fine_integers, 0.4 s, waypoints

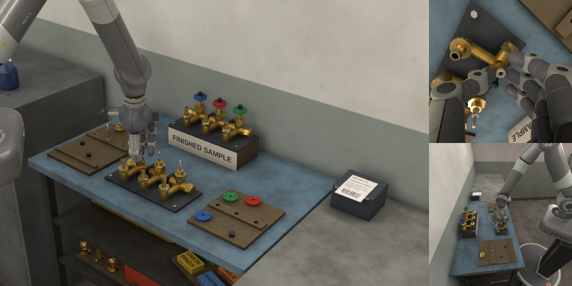R 473 207 74, 4 11 -99, 31 94 12, 15, tips 0 -19 176, 30 20 178, 0 19 178, -30 19 177. Base. Camera 324 -1283 917, 22 85 -48, 97 -24 2
47327,20724,7420,4944,30725,1757,1530,0,-1943,17553,3034,1961,17757,0,1917,17845,-3034,1923,17731,0,0,0

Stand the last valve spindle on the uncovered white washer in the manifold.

47184,21192,8700,4673,30778,1757,3800,0,-3183,17559,3034,2930,17757,0,2973,17844,-3034,2892,17731,-13,1,-2
